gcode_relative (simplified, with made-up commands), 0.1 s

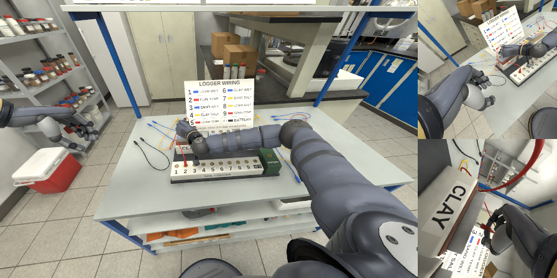R 690 -117 142, 85 -47 -25, 50 86 6, 0, tips 18 35 106, 19 55 108, 6 45 63, -10 43 56, -22 42 51. L 500 201 302, -17 -30 -94, -87 50 0, 26, tips 15 -26 124, 21 -67 125, 4 -67 125, -12 -68 122, -28 -70 109. Base. Head -19 43. Camera 129 -27 569, 69 -24 -68, -33 -94 0

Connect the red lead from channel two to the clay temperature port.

T1 G91 G1 X-0.2 Y0.2 Z-1.2
